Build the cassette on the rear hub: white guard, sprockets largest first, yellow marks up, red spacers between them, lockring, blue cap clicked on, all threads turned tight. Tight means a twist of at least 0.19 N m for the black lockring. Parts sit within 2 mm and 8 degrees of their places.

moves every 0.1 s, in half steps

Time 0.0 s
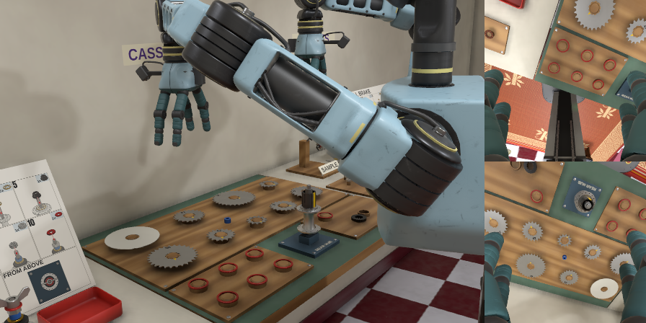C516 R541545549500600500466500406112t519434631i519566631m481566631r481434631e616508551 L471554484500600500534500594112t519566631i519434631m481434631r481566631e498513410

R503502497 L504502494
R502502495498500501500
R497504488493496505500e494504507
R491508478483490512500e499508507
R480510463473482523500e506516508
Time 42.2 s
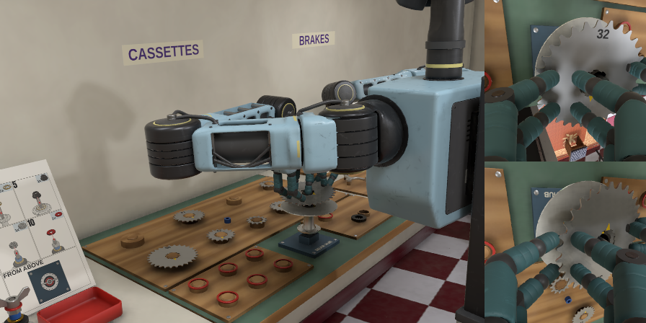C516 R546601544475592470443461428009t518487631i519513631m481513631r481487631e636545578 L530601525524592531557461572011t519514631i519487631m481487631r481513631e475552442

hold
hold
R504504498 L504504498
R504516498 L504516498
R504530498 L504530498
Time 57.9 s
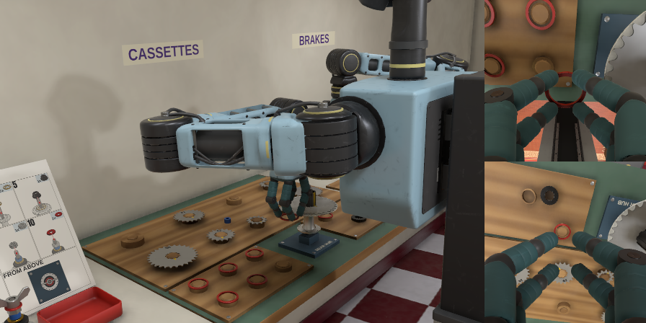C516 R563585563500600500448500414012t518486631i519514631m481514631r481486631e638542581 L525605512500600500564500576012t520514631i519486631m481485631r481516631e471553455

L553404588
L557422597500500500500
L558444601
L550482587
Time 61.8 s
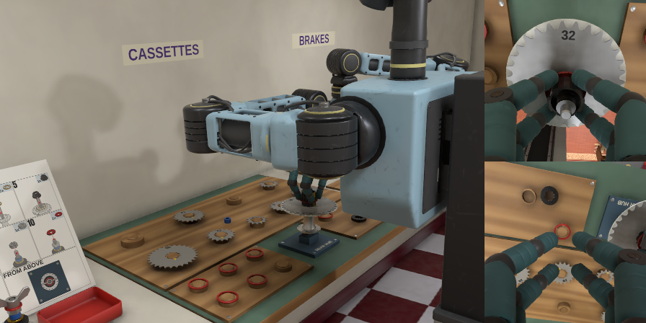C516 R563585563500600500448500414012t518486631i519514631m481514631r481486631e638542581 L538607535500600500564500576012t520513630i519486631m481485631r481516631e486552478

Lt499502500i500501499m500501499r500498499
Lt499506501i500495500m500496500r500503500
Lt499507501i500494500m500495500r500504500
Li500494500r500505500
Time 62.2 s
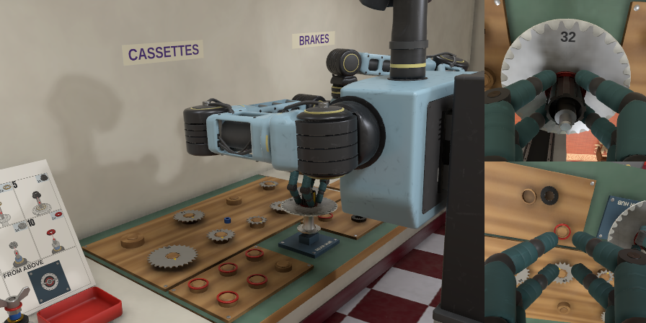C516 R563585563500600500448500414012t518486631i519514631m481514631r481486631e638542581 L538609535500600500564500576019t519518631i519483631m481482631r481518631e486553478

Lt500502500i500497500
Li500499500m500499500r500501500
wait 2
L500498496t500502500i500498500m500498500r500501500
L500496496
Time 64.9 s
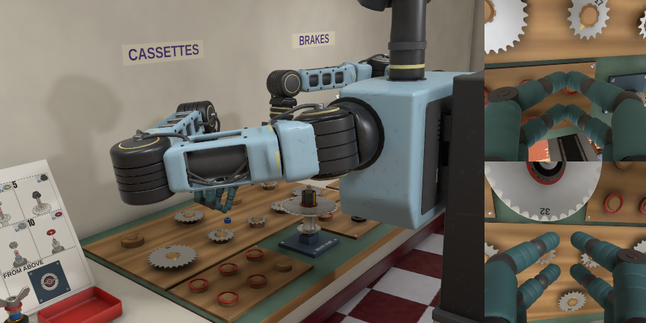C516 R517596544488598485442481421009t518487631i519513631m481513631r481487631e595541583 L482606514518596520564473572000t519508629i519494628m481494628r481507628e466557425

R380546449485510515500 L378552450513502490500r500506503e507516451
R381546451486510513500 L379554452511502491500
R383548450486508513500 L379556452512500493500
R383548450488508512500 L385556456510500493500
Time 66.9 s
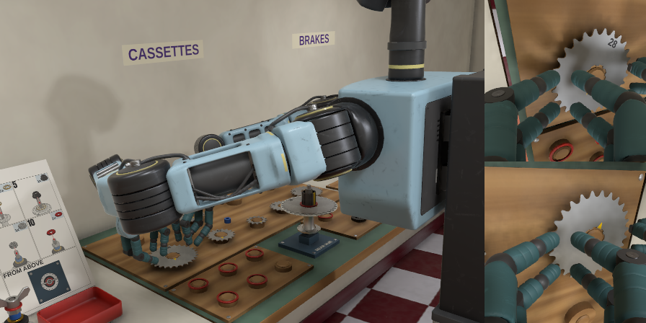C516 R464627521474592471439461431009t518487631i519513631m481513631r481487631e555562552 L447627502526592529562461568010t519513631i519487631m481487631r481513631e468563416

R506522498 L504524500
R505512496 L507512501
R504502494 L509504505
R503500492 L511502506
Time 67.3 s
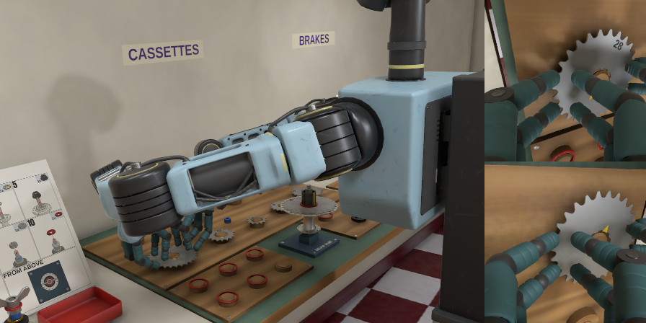C516 R464630521474592471439461431009t518487631i519513631m481513631r481487631e555564551 L447630503526592529562461568010t519513631i519487631m481487631r481513631e468564416

R501500491 L511500506
R501500491 L509500505
L509502505
hold
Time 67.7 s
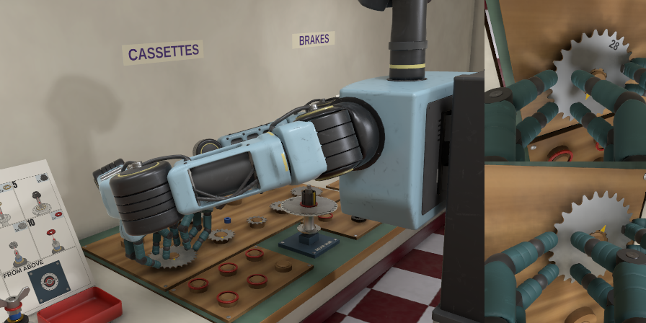C516 R463629520474592471439461431011t518486631i519513631m481513631r481486631e554564550 L448629503525592529562461569012t519513631i519485631m481485631r481513631e468564417

Rr500502500 Lm500502500
Li500503500m500503500
Rt500502500
Rr500503500 L505504502502500499500i500504500m500504500
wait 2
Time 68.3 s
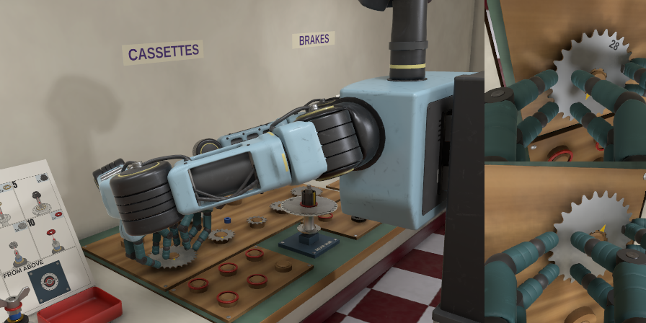C516 R463629520474592471439462431010t518486631i519513631m481513631r481486632e554564549 L448629503525592529561461569011t519513631i519486632m481486632r481513631e468564417

R505500496t501502499 L508502503i500504499m500504499
R505496496r500503499 L508498503
R505490496t500503499 L508490503i500505499
R508478494t500503499r500504499 L508480503m500505499
R519460498t500504499 L519462505i500506498m500505498
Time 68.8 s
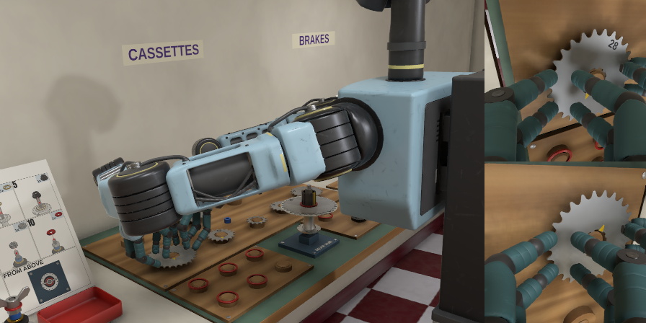C516 R463628520475592471439462431011t519485632i519513631m481513631r481485632e554563550 L448628503526592529561461569012t519513631i519485632m481485632r481513631e468564416

R531444502499498503500e510476524 L534444507502498499500m500506498
R553432512499494503500r500506498e525466548 L560432513500494500500
R574426521499490503500t500505498 L583426521500490500500i500507497
R590428527498486501500 L602428526500488500500m500507497
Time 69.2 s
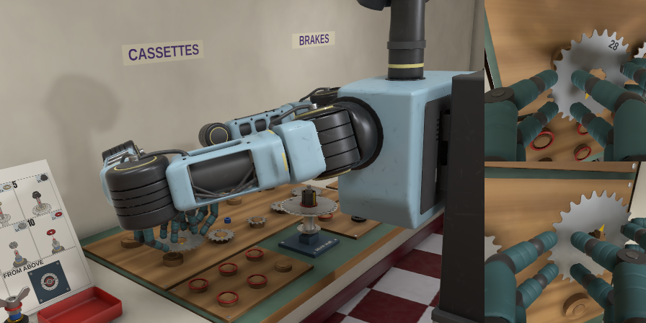C516 R470619522474592471441461430011t519485632i519513631m481513631r481485632e559557559 L455618505524592530560462571012t519513631i519485632m481485632r481513631e468561414

R598430530498484501500r500506498 L614430527502486499500
R602434530498482501500t499505498r500506498 L618434528501484497500i500507497m500507497
R604438529499480498500t499506498r500507498 L621438529501482497500i500508497
R604440529499480498500e570478553 L623442528501480497500m500507497
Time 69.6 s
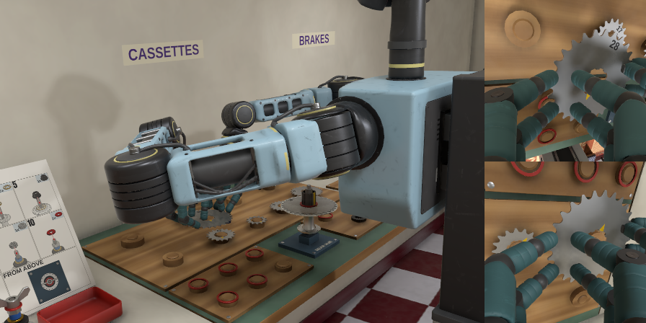C516 R486607528477592468447461425011t519486631i519513631m481513631r481486632e572552572 L472607509521592532553462576011t519513631i519486631m481486631r481513631e468558413

R607444531499478498500 L626444529501480497500e488484544
R607448531497478499500 L628448530501480497500m500508497e488484558
R609450532497478499500r500507497 L629450532502480499500i500508497m500508498
R611456531498478501500t499506498 L631456531502480499500
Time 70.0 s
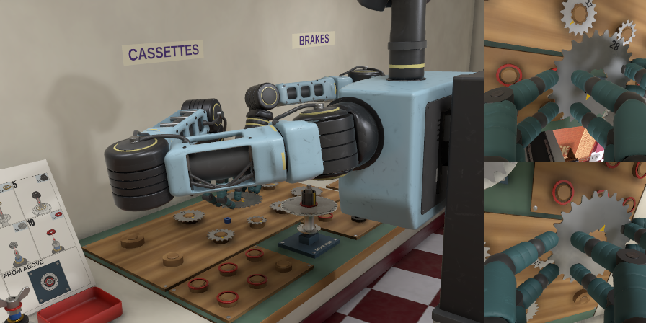C516 R503599534481592466456461419010t519486631i519513631m481513631r481486632e586548580 L492599513517593534544462582011t519513631i519486631m481486631r481513631e467555419

R611462531498478501500r500508497 L632460533502480499500i500509497
R613468530497478499500t499506498 L633466532503480497500m500509497
R616474531499478498500 L634472534503480497500
R617482530499480498500t499507498 L636482533503482497500
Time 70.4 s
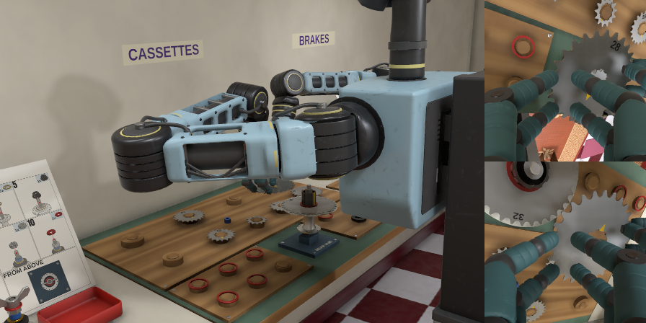C516 R521593540485592464466461414010t519486631i519513631m481513631r481486631e603547585 L512593518513592536534462586011t519513631i519486631m481486631r481513631e466552433

R614494527499482498500e592502506 L632492533502484499500
R601510522497486499500 L615508529502488499500i500509497m500510497
R581524516 L591524524
R551540507 L557538517i500510496
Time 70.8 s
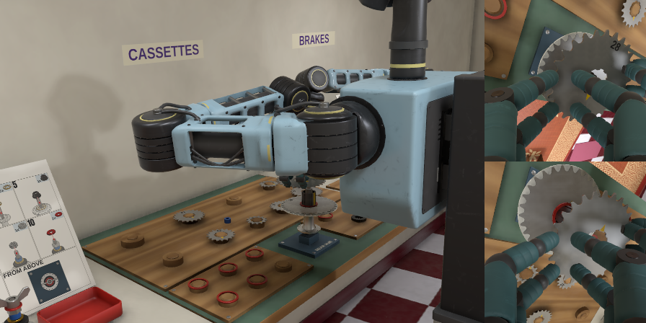C516 R538593545487592463473461412010t519487631i519513631m481513631r481487631e620548585 L531593523510593537527462588011t519513631i519486631m481486632r481513631e470551452

R525546498 L530544509
R508536492t499507498r500508497 L512534503
L504520500m500511496
Li500511496
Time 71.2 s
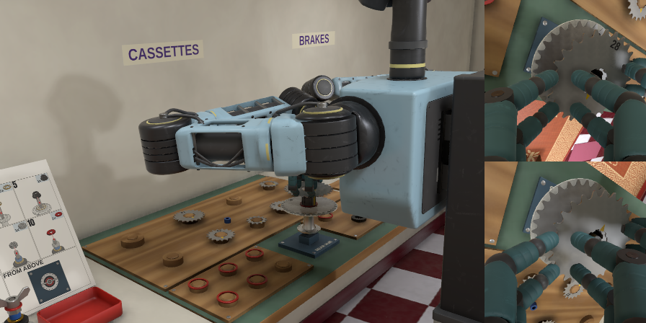C516 R541599546488592463473461412010t519487631i519513631m481513631r481486631e623550585 L534599523510592537527462588011t519513631i519486631m481486632r481513631e471554455

R502504490
hold
Rr500509498
hold
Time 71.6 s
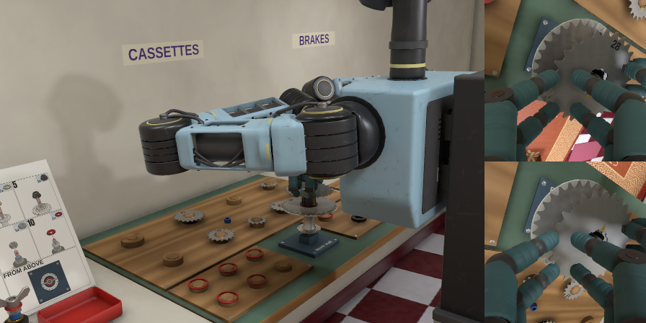C516 R541599546488592463474461412010t519487631i519513631m481513631r481487631e624550585 L534599523510592537527462588011t519513631i519486631m481486632r481513631e471554455

R501502491 L503502503m500511495
R501506491497498499500r500509497 L504506505501498497500i500511496
R501508491497498497500 L504508505
R498510490 L503508503501498497500
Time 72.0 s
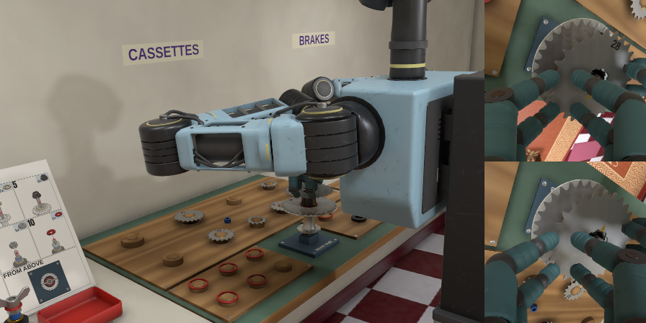C516 R541599546489592462474461412010t519487631i519513631m481513631r481487632e623550585 L535600523511593536526462589010t519513631i519487631m481487631r481513631e471554455

R500508489
Rr500509496
Rt499507497 L506502504
R503502492 Lm500510496
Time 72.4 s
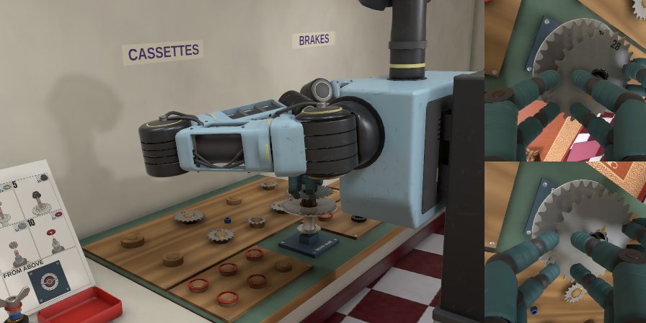C516 R541600546490592462473461412010t519487631i519513631m481513631r481487632e623551585 L534600523511593536526462589010t519513631i519487631m481487631r481513631e471555454

R501502493 L505502507
L502502506
R499504492
R498504490 L502502504
hold
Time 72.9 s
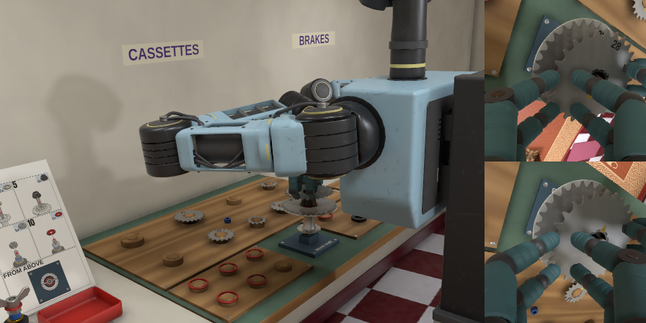C516 R541600546490592462474461412009t519487631i519513631m481513631r481487631e623551585 L534600523511593536526462589010t519513631i519487631m481487631r481513631e471555455

R499504487 L503502503
R502504488 L503504503
R502506488 L503506503
R501506491t498506498
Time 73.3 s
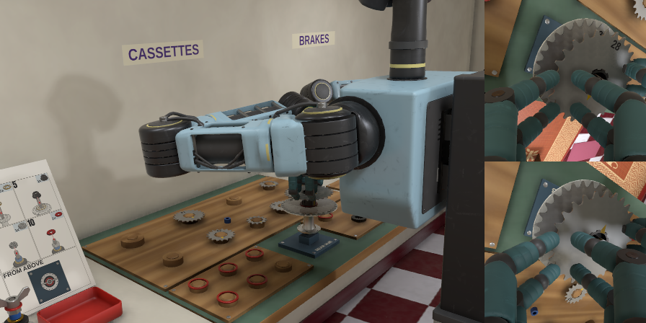C516 R541601546490592462473461412009t519487631i519513631m481513631r481487631e623551585 L534601523511593536526462589010t519513631i519487631m481487631r481513631e471555454

R501504491 L504504505m500510497
hold
hold
hold
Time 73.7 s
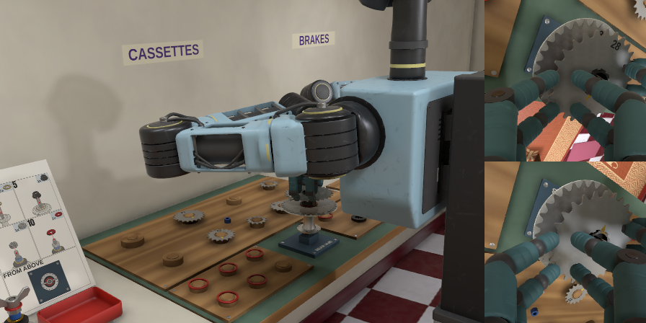C516 R541601546490592462473461412010t518487631i519513631m481513631r481487631e623551585 L535601523511593536526462589010t519513631i519487631m481487631r481513631e471555454

R501514491 L503512503
R501526491 L503524503
R501536491 L503536503m500511496
R501536491t499500498i500506500m500507500r500502497 L502536504t500506500i500505497m500505497r500506500
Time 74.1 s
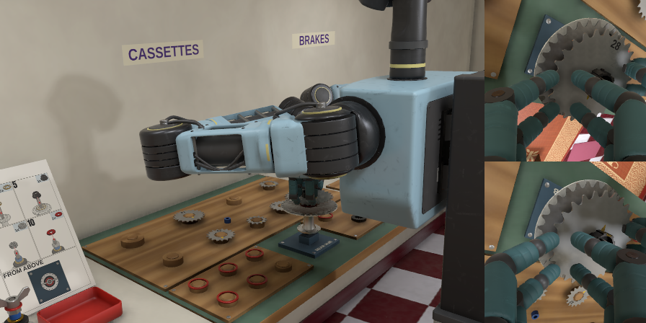C516 R541604546490592462474461412010t518487631i519513631m481513631r481487631e623552585 L535604523511593536526462589010t519513631i519487631m481487631r481513631e471557454

R501528491t499499498r500501497 L502528504i500504497m500503497
R501516493t499498499r500500498 L503516501i500503497m500502497
R501506497t499498500m500502500 L502506499i500503498m500502498
R503500501r500501499 L501498497i500502498m500501498
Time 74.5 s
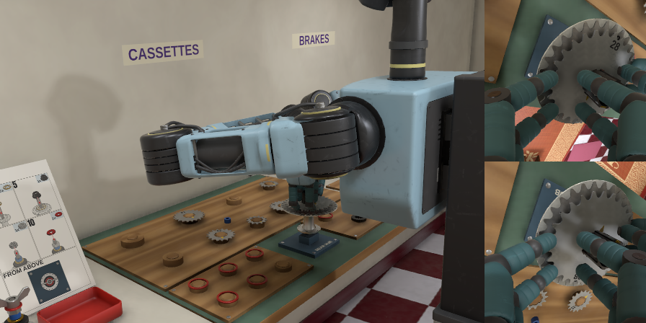C516 R541608545490592461474460412018t518484630i519518631m481519631r481484630e623553585 L535607524511592537525462589017t519519631i519486630m481486630r481518631e471559454

R503496503t500498500r500500499 L500494496i500501499m500500499
R503494503t500497501r500499500 L501494493i500500499
R503494501t501498501r500497502 L501496493i500498500m500498500
Rt501498501r500496502 Li500497501m500497501
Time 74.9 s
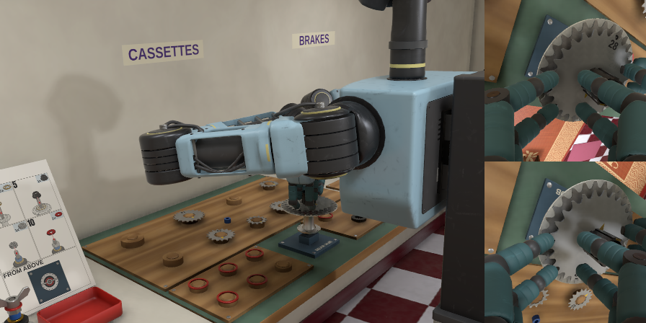C516 R541607546490592461474460412021t518482631i519519631m481519631r481484630e623553585 L534606523512592537525461589017t519519631i519486629m481486629r481519631e471558453

Li500496502m500496502
Li500496502
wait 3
Lm500499500
R500502496
hold
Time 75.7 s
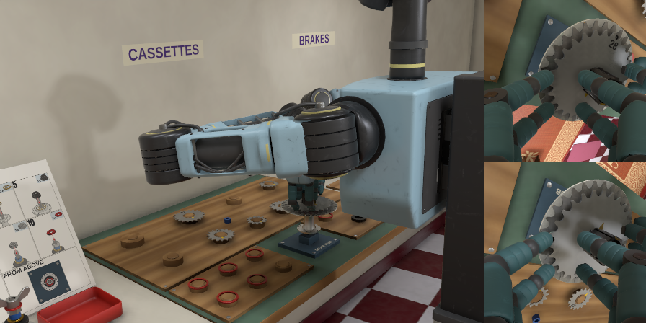C516 R541606546490592461474460412022t519481631i519519631m481519631r481481631e623553585 L534606523511592537525461589021t519519631i519481631m481481631r481519631e471558453

hold
hold
R504478509t500494500i500507500m500506500r500494500 L492482486t500502500i500497500m500498500r500503500
R507458525502500499500t500482500i500518500m500518500r500482500 L477464473496500502500
R510444559507496501500t500471500i500529500m500529500r500471500 L446464460485500504500r500502500
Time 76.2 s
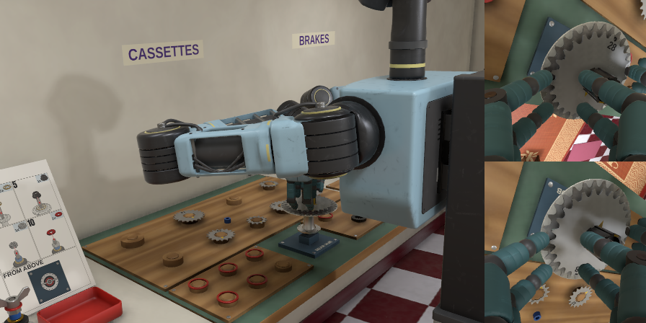C516 R541604548490592461474460412034t519474631i519525631m481524631r481476631e624552585 L533604522511592537525462589025t519520631i519480631m481480631r481521631e470557451

R513446590513490501500i500525500m500525500r500475500e501476502 L415484454471500508500e482468449
R513466616520484500500 L398522461459500511500
R510490631524480501500 L395556473455500513500
R510516635528478499500 L402586485455500513500
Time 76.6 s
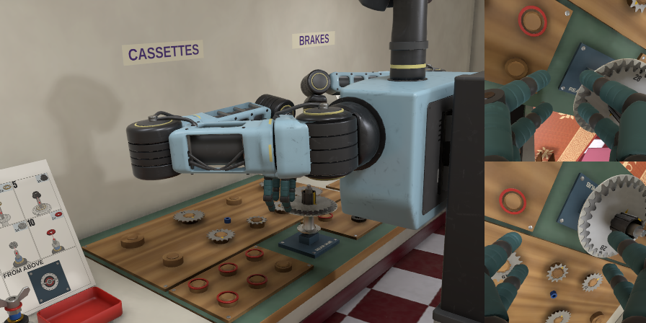C516 R543597565492595469481468407081t519451631i519548631m481548632r481452631e627549584 L518605515506598519527480594026t519521631i519479631m481479631r481521631e468553445

R510534635530478498500 L413602494460500513500
R509548633530478498500 L432602494472500510500
R508556631530478498500 L452590494
R509562627529478496500 L475562493
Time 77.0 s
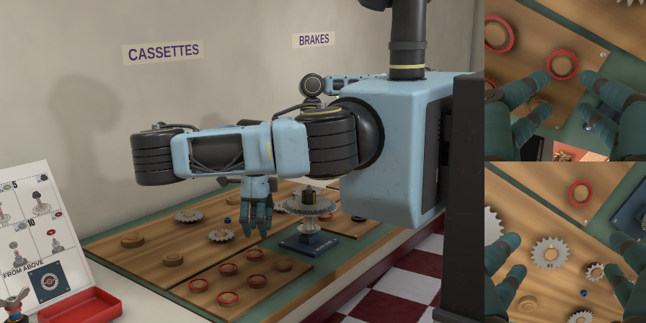C516 R544604588495598482492482402082t519451631i519549631m481549631r481451631e625550585 L505621515501600501528499596026t519521631i519479631m481479631r481521631e468557446

R508566625529480496500 L489532494
R507570623526480495500e446514506
R507574619523484497500e443514505
R507572597516488497500
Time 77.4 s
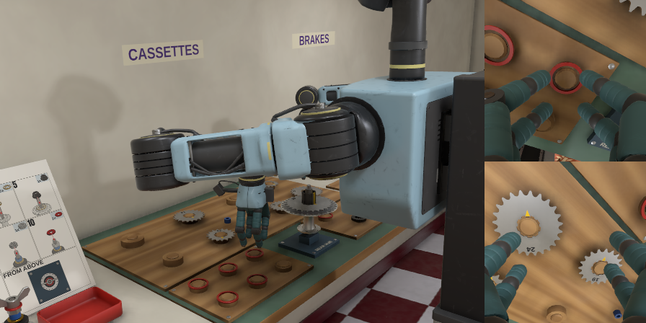C516 R545615609499600495503495400082t519451631i519549631m481549631r481451631e621552585 L504625514500600500528500596026t519521631i519479631m481479631r481521631e468559446

R506566569
R506546539
hold
R503508503504500500500
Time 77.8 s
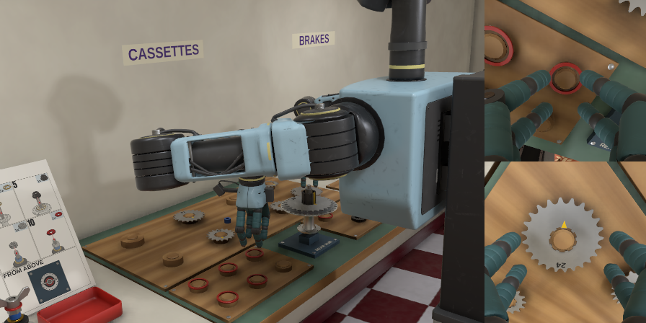C516 R546623619500600499506499400082t519451631i519549631m481549631r481451631e618554586 L504625515500600500528500596026t519521631i519479631m481479631r481521631e468559446

hold
hold
hold
L501516497
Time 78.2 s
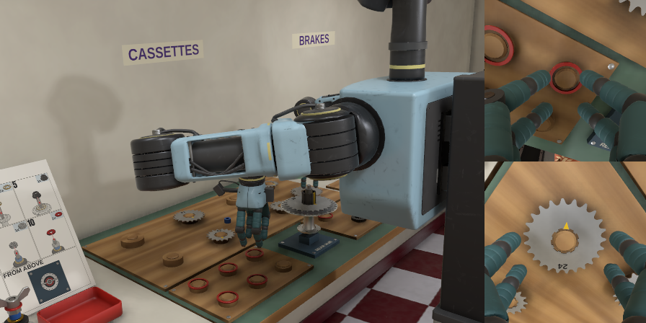C516 R546623619500600500506500400082t519451631i519549631m481549631r481451631e618554585 L504625515500600500528500596026t519521631i519479631m481479631r481521631e468559446

L501530497498500501500
L501538497
L501538497
L503528497
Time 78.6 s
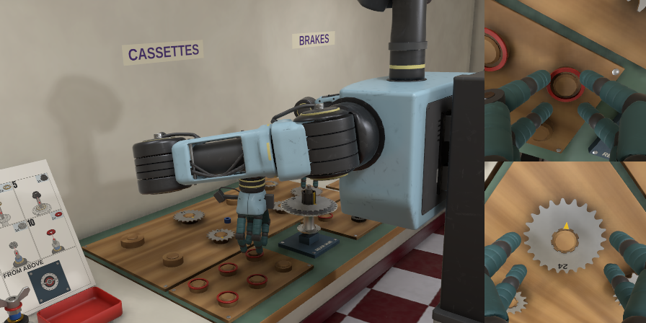C516 R546623619500600500506500400082t519451631i519549631m481549631r481451631e618554585 L504630515500600499528501596026t519521631i519479631m481479631r481521631e469561447

hold
L500508496
L500504496
hold
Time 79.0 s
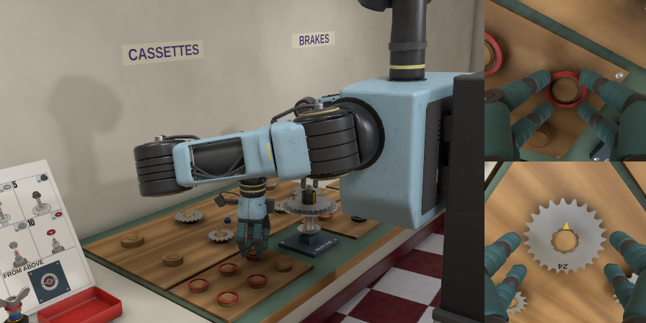C516 R546623619500600500506500400082t519451631i519549631m481549631r481451631e618554585 L504632515500600500528500596026t519521631i519479631m481479631r481521631e469562447

Lt500495500i500506500m500505500r500494500
Li500510500m500510500r500490500
Lt500495500i500505500m500504500r500495500
Lt500495500i500505500m500504500r500495500
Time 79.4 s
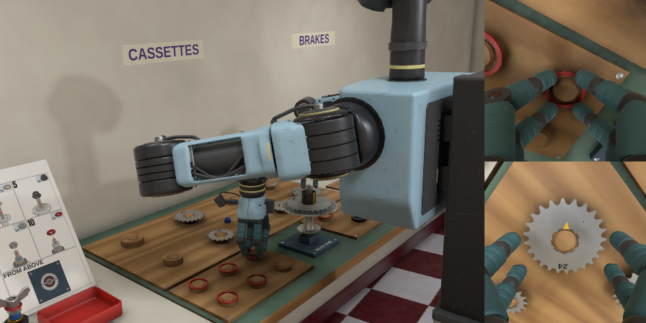C516 R546623619500600500506500400082t519451631i519549631m481549631r481451631e618554585 L504632515500600500528500596016t519516631i519485631m481485631r481515631e469562447

Lt500499500i500501500m500501500r500499500
Lt500497499i500507498m500506498r500493498
Lt500494497i500512495m500511496r500489495
Lt500492496i500514494m500514494r500486494
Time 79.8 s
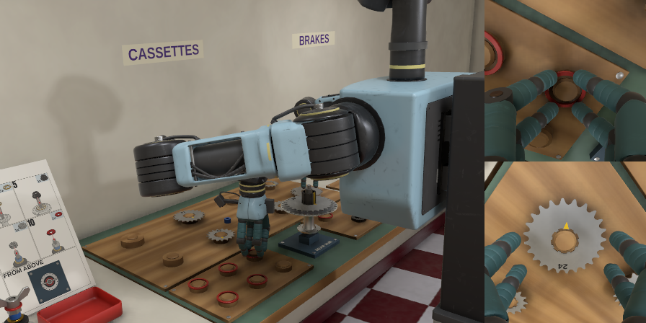C516 R546623619500600500506500400082t519451631i519549631m481549631r481451631e618554585 L504632515500600500528500596014t519515631i519485631m481485631r481515631e469562447

Lm500513495
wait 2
L501498497
L501494497
L501488497
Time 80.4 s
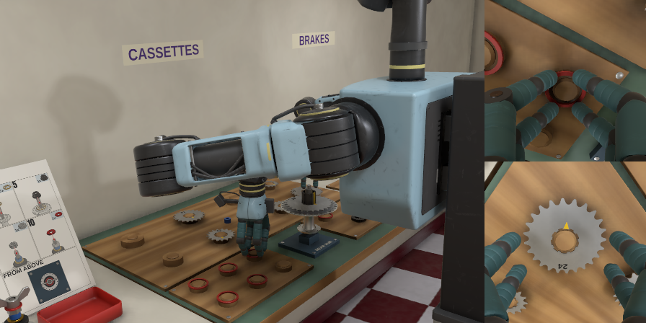C516 R546623619500600500506500400082t519451631i519549631m481549631r481451631e618554585 L503631515500600499528501596013t520514630i519485631m481485631r481515631e469562447

L503478497
L506458499
L515436504
L532412514
